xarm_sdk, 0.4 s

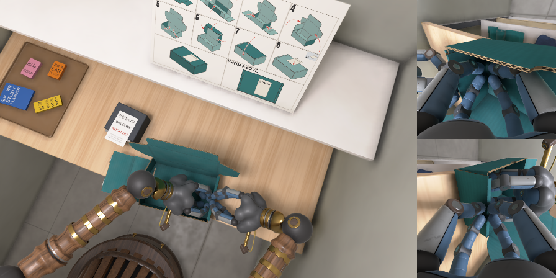R 606 -276 89, -2 82 -57, 65 44 62, 15, tips 0 -17 178, 16 1 178, 0 18 179, -19 2 179. L 592 -233 36, 8 -64 -77, -71 50 -49, 16, tips 0 19 179, 18 -1 179, 0 -17 178, -19 0 179. Base. Camera 573 -261 1134, 21 8 -97, 35 -94 0
right.set_servo_cartesian([605.6, -275.5, 88.7, 132.6, -32.7, 154.8])
right.set_gripper_position(67)
right.move_thumb(0.0, -16.6, 177.9)
right.move_index(15.6, 1.3, 177.8)
right.move_middle(0.3, 18.3, 178.8)
right.move_ring(-18.8, 2.3, 178.8)
left.set_servo_cartesian([592.2, -232.9, 36.2, -147.3, -24.5, -139.8])
left.set_gripper_position(71)
left.move_thumb(0.0, 18.7, 178.5)
left.move_index(18.4, -1.0, 178.6)
left.move_middle(-0.4, -17.3, 178.5)
left.move_ring(-18.8, 0.1, 179.0)
base.move(0.0, 0.0, 0.0)

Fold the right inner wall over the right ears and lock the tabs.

right.set_servo_cartesian([604.6, -268.5, 79.8, 131.9, -33.1, 155.3])
right.set_gripper_position(65)
right.move_thumb(0.0, -16.6, 178.9)
right.move_index(15.8, -1.0, 177.8)
right.move_middle(0.2, 18.1, 178.8)
right.move_ring(-15.0, 1.2, 177.6)
left.set_servo_cartesian([591.9, -239.6, 37.1, -147.3, -24.4, -140.3])
left.set_gripper_position(135)
left.move_thumb(0.0, 18.8, 178.5)
left.move_index(28.4, -6.5, 182.5)
left.move_middle(5.6, -32.2, 184.4)
left.move_ring(-18.4, 0.0, 178.8)
base.move(-0.1, 0.1, 0.0)
